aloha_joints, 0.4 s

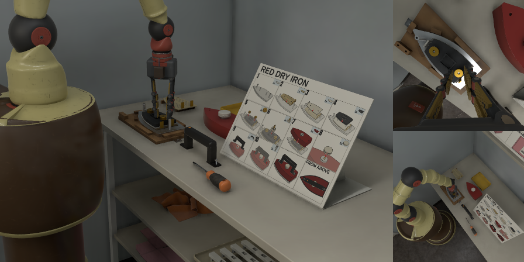R joints 7 5 44 108 -1 22 138, 444 -49 74, 0 0 -100, 59 -81 0, 30. Torso joints 252. Base. Camera -667 -1412 701, 63 68 -37, 74 -68 1
[0.118, 0.092, 0.771, 1.891, -0.010, 0.383, 2.403, 0.23, 0.252, 0.000, 0.000, 0.000]

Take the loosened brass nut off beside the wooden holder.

[0.120, 0.091, 0.771, 1.890, -0.006, 0.383, 2.879, 0.12, 0.252, 0.000, 0.000, 0.000]
